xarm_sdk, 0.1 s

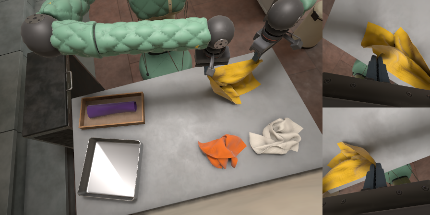R 684 91 208, 0 0 -100, -20 -98 0, 2. L 665 302 194, 0 0 -100, 43 -90 0, 2. Base. Camera 1028 -109 830, -36 -2 -93, 21 97 -10
right.set_servo_cartesian([683.8, 90.6, 208.2, 180.0, 0.2, -11.3])
right.set_gripper_position(15)
left.set_servo_cartesian([665.1, 301.8, 194.3, -179.9, 0.0, 25.2])
left.set_gripper_position(17)
base.move(0.0, 0.0, 0.0)

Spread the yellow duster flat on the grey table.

right.set_servo_cartesian([684.6, 84.9, 229.3, 179.9, 0.2, -13.3])
right.set_gripper_position(4)
left.set_servo_cartesian([676.4, 297.8, 224.3, -179.7, 0.0, 19.2])
left.set_gripper_position(0)
